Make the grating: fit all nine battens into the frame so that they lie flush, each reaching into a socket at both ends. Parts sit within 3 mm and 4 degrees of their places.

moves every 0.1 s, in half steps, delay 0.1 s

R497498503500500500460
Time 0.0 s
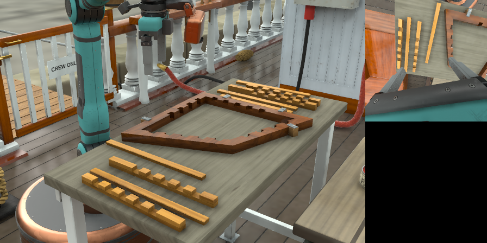C524 R481577516500600500522500598110

R498510494499502496460
R493532480497506490460
R489558462496512483460
R483580446492516475468
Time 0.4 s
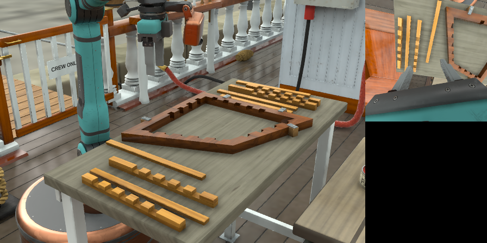C524 R480581514504600499524500597065

R480596436491520471500
R479606429488522468500
R478612424487522466500
R475616421486524465500
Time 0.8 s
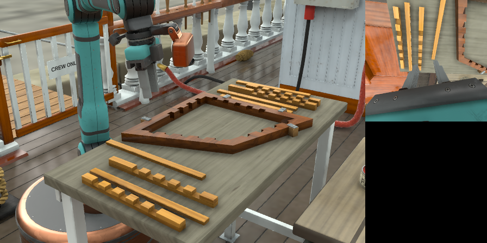C524 R477598502521598492536500593038

R474616420484524466500
R474614420483524465500
R475614419481524466500
R475614419481524466500
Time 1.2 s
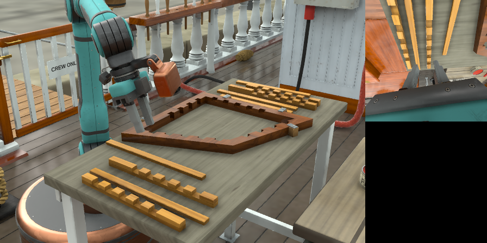C524 R474614491534592483545499589038

R473612418481524469500
R474610420480524470500
R473596425480522473500
R476574431481520474500
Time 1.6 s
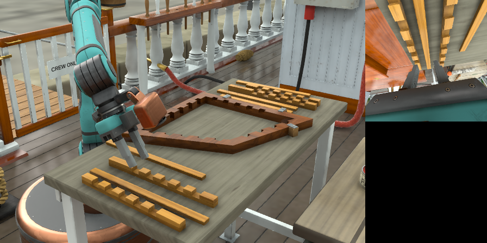C524 R471631479546584470556499583038

R480554446483516480500
R486544465
R492534481494506492500
hold
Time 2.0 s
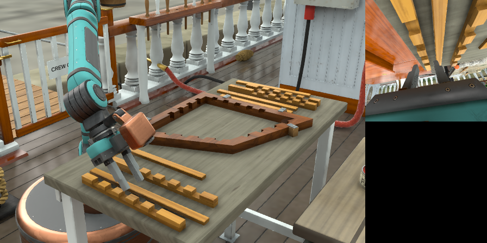C524 R468640471551577461561500579038

hold
R498500501
hold
hold
hold
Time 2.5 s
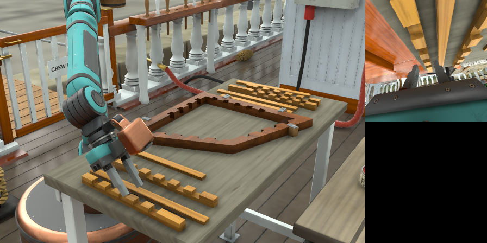C524 R468640471551576460562500579038

hold
R498496504
hold
R498494504
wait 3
R497500503
R497510503
R498524501
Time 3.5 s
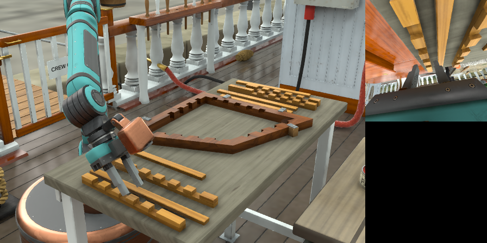C524 R468640471551577461562500579038

R500536503
R500540503
R500536503
R498528501
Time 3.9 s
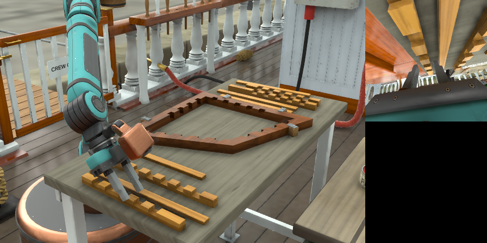C524 R468646471551577461562500579038

R498518501
hold
hold
R498498501500500500472
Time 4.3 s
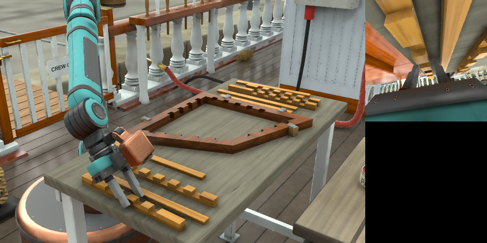C524 R468649471551576461562500579038

hold
hold
hold
R498492504
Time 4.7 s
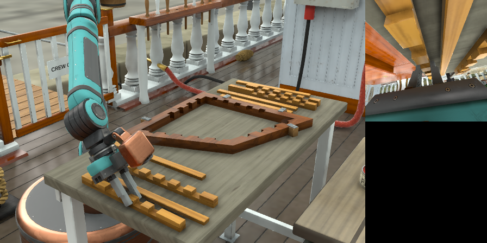C524 R468649471551577461561500579022

R498470504
R500442506
R510416521
R522408544
R539426577
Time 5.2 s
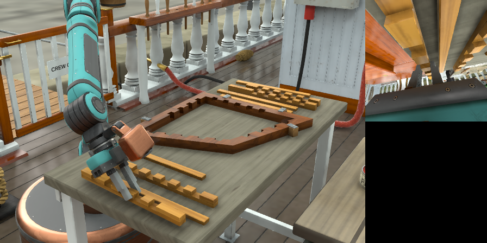C524 R469640473551577461562500579022

R554454607
R565478626
R570490635
R572496638500498500500
